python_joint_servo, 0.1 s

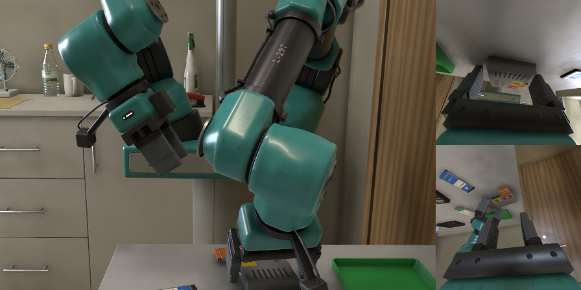R joints -12 39 106 24 33 -95, 577 -77 151, 4 55 -83, -100 7 0, 44. L joints -13 68 68 -5 76 -149, 662 64 26, -50 -10 -86, 18 -98 1, 87. Camera 1297 6 345, -97 -2 -23, -2 100 1
right.servo_j([-0.202, 0.673, 1.852, 0.423, 0.567, -1.656])
right.gripper.move(0.044)
left.servo_j([-0.229, 1.190, 1.192, -0.090, 1.321, -2.593])
left.gripper.move(0.087)

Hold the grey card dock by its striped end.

left.servo_j([-0.234, 1.176, 1.167, -0.087, 1.360, -2.593])
